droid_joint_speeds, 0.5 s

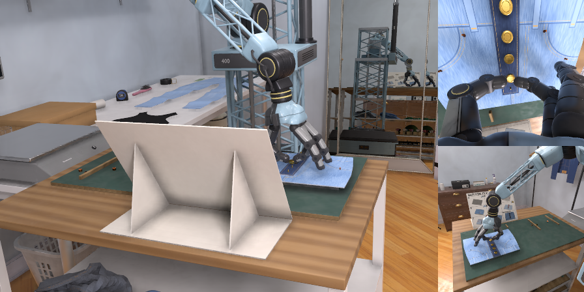R joints 7 65 51 99 -63 43 -12, 668 364 55, 2 14 -99, 9 99 15, 11, tips 0 -19 158, 30 95 176, 0 15 160, -30 95 176. Torso joints 580. Base. Camera 1952 777 520, -86 -43 -29, -43 90 -7

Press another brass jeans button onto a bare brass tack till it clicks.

[-0.01, 0.01, -0.02, 0.00, -0.01, -0.01, 0.00, 1.00, 0.000, 0.000, 0.000, 0.000, 0.000, 0.000, 0.000, 0.000, 0.000, 0.000, 0.000, 0.000, 0.000, 0.000, 0.000, 0.000]
